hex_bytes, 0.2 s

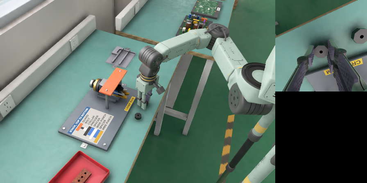R 81 784 710, 0 100 0, -71 0 -71, 27. Base. Camera 806, 4 71 70, 100 -6 0

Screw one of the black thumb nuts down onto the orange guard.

803801790800800800DB6800800800
